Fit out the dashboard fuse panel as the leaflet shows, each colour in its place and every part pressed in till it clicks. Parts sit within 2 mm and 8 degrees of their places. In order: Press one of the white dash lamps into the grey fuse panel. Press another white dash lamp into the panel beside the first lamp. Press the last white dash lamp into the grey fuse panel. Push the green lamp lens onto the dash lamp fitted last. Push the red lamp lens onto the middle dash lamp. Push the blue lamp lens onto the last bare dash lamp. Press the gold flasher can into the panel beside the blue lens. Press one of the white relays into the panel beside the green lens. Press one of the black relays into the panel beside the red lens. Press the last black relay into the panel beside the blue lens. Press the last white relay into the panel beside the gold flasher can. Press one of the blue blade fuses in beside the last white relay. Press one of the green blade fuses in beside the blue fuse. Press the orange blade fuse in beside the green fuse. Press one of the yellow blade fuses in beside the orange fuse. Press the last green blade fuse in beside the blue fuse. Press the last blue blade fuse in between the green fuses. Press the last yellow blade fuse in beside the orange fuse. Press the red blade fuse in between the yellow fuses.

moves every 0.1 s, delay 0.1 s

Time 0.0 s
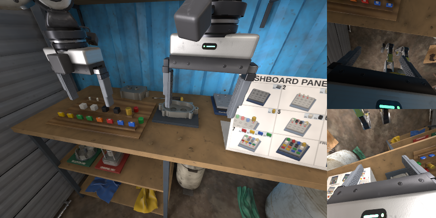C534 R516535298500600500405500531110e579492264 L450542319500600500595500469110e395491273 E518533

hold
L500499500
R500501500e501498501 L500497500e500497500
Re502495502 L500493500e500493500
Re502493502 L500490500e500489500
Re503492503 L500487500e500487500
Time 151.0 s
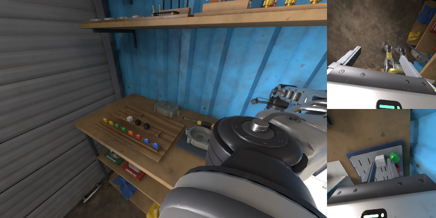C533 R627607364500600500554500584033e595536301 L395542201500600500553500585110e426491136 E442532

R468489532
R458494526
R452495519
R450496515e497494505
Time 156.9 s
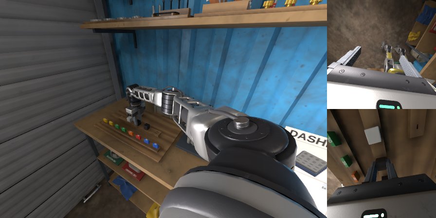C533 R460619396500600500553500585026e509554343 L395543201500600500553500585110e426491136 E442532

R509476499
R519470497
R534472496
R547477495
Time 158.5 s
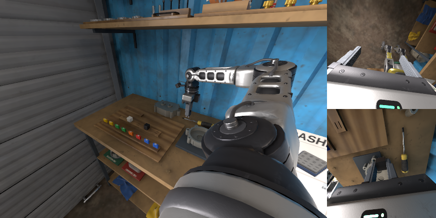C533 R537596387500600500553500585026e574528329 L395543201500600500553500585110e426491136 E442532

R556498494e519490478
R556498495e516492480
R556498496
R556499496
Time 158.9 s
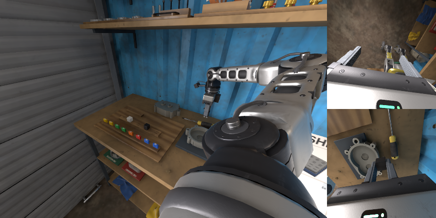C533 R562595384500600500554500584026e583523319 L395543201500600500553500585110e426491136 E442532

R556500495
R556500494
R555501493e508504489
R555502491e508508490
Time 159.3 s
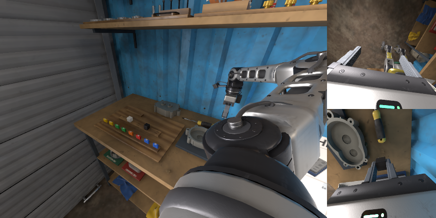C533 R589595382500600500554500584026e588522312 L395543201500600500553500585110e426491136 E442532

R555502489
R554503487
R553504484
R552506481
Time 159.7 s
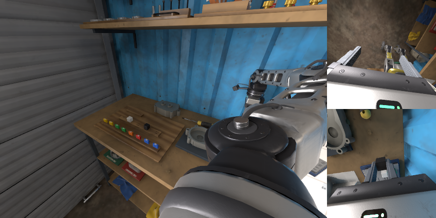C533 R610597377500600500554500584026e590525310 L395543201500600500553500585110e426491136 E442532

R549508476
R545510471
R536513468500501500500
R525516468
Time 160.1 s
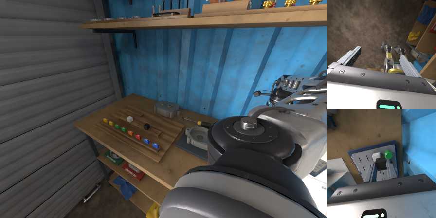C533 R631601365500600500554500584026e592530307 L395543201500600500553500585110e426491136 E442532

R514516477
R507515488
R502510496
R500505499
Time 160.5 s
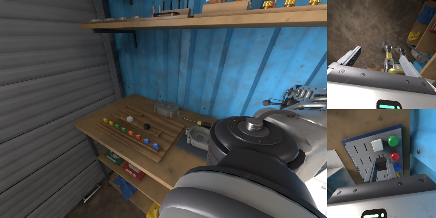C533 R637608356500600500554500584026e595534300 L395543201500600500553500585110e426491136 E442532

R500502500
hold
hold
hold
hold
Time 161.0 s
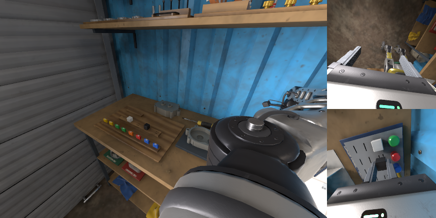C533 R637608356500600500554500584026e595534301 L395543201500600500553500585110e426491136 E442532

hold
R499499500
hold
R500500500
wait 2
R500505501
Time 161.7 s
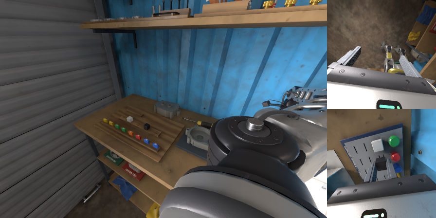C533 R636608357500600500554500584026e595534301 L395543201500600500553500585110e426491136 E442532

R500511501
R500511500
R500508500
R500508499
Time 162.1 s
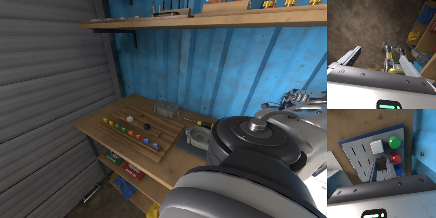C533 R636612357500600500554500584026e595537302 L395543201500600500553500585110e426491136 E442532

R500510500
R500512500
R500512501
R500511501
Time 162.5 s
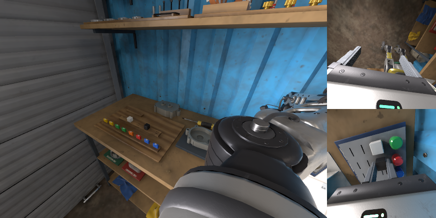C533 R637615357500600500554500584026e595538303 L395543201500600500553500585110e427491136 E442532

hold
R499503501
R499498501
hold
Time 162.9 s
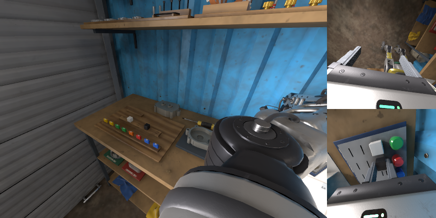C533 R637615357500600500554500584026e595538302 L395543201500600500553500585110e426491136 E442532

hold
hold
hold
R500500500
hold
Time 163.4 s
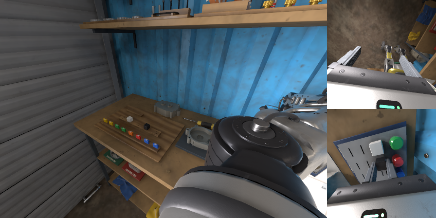C533 R636615357500600500554500584026e595538302 L395542201500600500553500585110e426491136 E442532

hold
hold
R500500500500500500510
R500500500500500500507
R500499500
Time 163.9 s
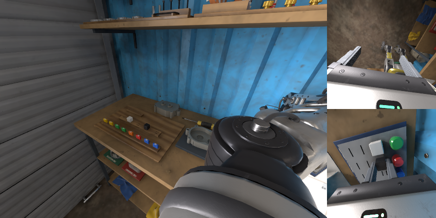C533 R637615357500600500554500584037e595538302 L395543201500600500553500585110e426491136 E442532

R500494500
R499486501
R497475505
R494467510500500500506
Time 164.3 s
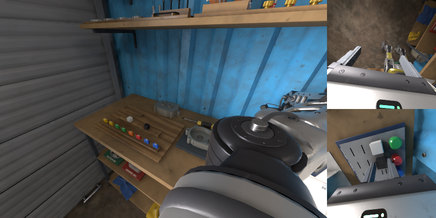C533 R636612357500600500554500584033e595536302 L395543201500600500553500585110e426491136 E442532

R485469521
R475475531
R464482534500499500500
R456488530
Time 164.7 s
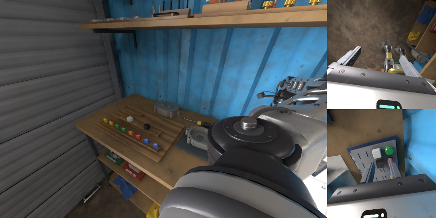C533 R628598368500600500554500584039e591527308 L395543201500600500553500585110e426491136 E442532

R452492525
R450495521
R448497518e495492505
R447498515e495494505
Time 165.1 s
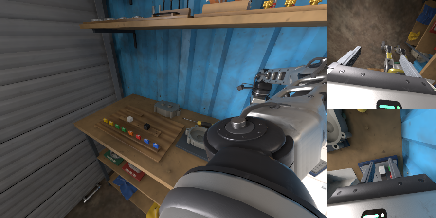C533 R607595378501600500554500584039e589522311 L395543201500600500553500585110e426491136 E442532

R446499511e495495505
R445501508e494495506
R445502506
R446502504
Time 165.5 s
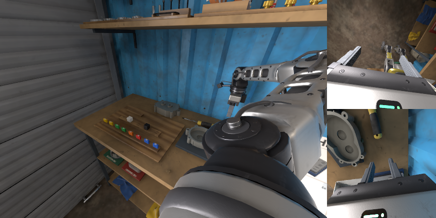C533 R583595383501600500554500584039e586520314 L395543201500600500553500585110e426491136 E442532

R445503502
R445504502
R445504502
R445505502
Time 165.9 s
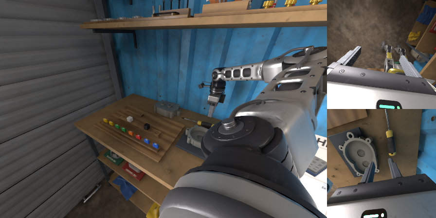C533 R559596384501600500554500584039e581520321 L395543201500600500553500585110e426491136 E442532

R445506502e486515519
R445506503
R445506503500499501500
R446507501
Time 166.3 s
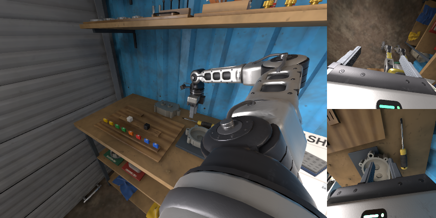C533 R535598385500600500554500584039e574527330 L395542201500600500553500585110e426491136 E442532

R446507501
R446508501
R445509500
R445510500
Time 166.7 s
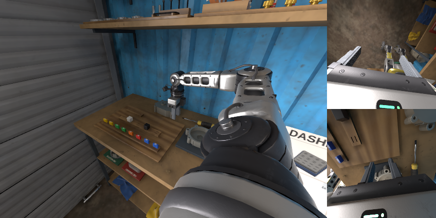C533 R514601386500600500553500585039e565535337 L395542201500600500553500585110e426491136 E442532

R446511500
R447511501
R450512501e458518510
R455513501
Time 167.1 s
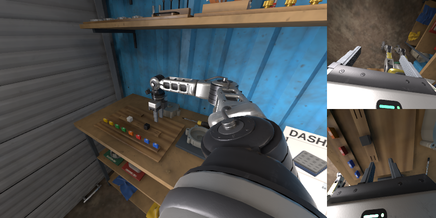C533 R487607386500600499553501585039e543548345 L395542201500600500553500585110e426491136 E442532

R467513501
R480512500
R491508500
R498505500
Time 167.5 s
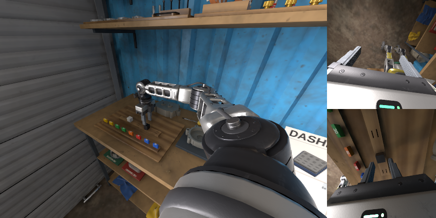C533 R475612386500600500553500585039e533552346 L395543201500600500553500585110e426491136 E442532

R500503500
hold
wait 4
R501500500
hold
